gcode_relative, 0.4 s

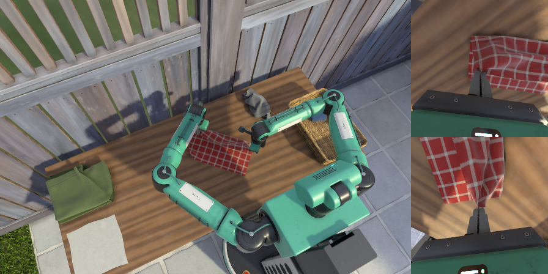R 465 -45 908, -1 1 -100, 72 -69 -1, 1. L 679 185 926, -1 0 -100, -71 -70 0, 2. Base. Camera 34 459 2326, 39 -19 -90, -43 -90 1

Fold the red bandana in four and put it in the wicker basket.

T1 G91 G1 X-17.8 Y17.9 Z-20.1 A0.0 B0.0 C0.0 S2.4
T2 G91 G1 X-19.6 Y21.5 Z-24.9 A0.0 B0.0 C0.0 S2.2
